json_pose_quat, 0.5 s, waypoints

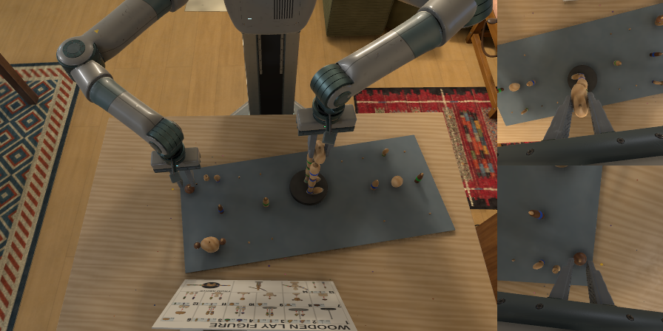R 629 -259 66, 0 0 -100, 10 -99 0, 26. L 621 129 237, 0 0 -100, 9 -100 0, 30. Base. Camera 1128 7 1089, -48 -6 -88, -3 100 -6
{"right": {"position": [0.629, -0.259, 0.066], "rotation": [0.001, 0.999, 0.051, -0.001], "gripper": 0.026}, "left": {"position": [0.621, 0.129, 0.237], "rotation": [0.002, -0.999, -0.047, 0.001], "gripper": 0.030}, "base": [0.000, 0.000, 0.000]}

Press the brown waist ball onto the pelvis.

{"right": {"position": [0.630, -0.259, 0.066], "rotation": [0.002, 0.999, 0.051, -0.001]}, "left": {"position": [0.620, 0.120, 0.226], "rotation": [-0.002, -0.997, -0.079, 0.001], "gripper": 0.000}}
